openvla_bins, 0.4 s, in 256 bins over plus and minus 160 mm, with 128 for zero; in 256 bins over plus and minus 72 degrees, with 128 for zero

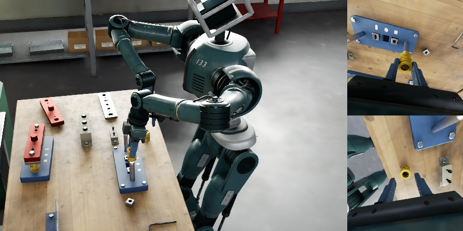R -112 34 1860, -2 83 56, -98 9 -17, 48. L -147 123 1584, -21 83 51, 22 55 -81, 31. Base. Camera 1154, 2 -83 -56

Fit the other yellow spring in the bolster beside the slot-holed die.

127 142 138 128 128 128 111 127 134 132 128 128 128 0 128 128 128
